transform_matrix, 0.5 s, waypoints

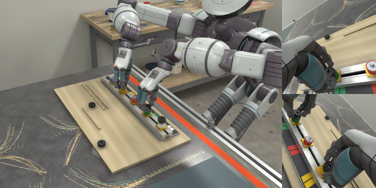R 691 -96 90, 3 1 -100, 82 57 3, 30, tips 21 32 153, 34 82 155, 9 83 155. L 690 124 91, 3 1 -100, -95 -30 -3, 30, tips 23 -33 153, 33 -84 155, 9 -83 154. Base. Camera 1296 1041 806, -45 -73 -52, -85 52 1
right matrix: -0.568 0.822 0.032 0.691 0.823 0.568 0.006 -0.096 -0.013 0.029 -0.999 0.090; gripper: 0.030; thumb: 0.021 0.032 0.153; index: 0.034 0.082 0.155; middle: 0.009 0.083 0.155
left matrix: 0.300 -0.953 0.034 0.690 -0.954 -0.300 0.007 0.124 0.003 -0.035 -0.999 0.091; gripper: 0.030; thumb: 0.023 -0.033 0.153; index: 0.033 -0.084 0.155; middle: 0.009 -0.083 0.154
base: 0.000 0.000 0.000

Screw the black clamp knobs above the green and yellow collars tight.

right matrix: -0.965 0.260 0.012 0.692 0.260 0.965 0.031 -0.096 -0.004 0.033 -0.999 0.090; gripper: 0.037; thumb: 0.021 0.030 0.153; index: 0.034 0.087 0.155; middle: 0.010 0.087 0.155
left matrix: 0.566 -0.824 0.026 0.690 -0.824 -0.566 0.019 0.125 0.000 -0.032 -0.999 0.091; gripper: 0.037; thumb: 0.022 -0.029 0.153; index: 0.033 -0.086 0.154; middle: 0.009 -0.086 0.155
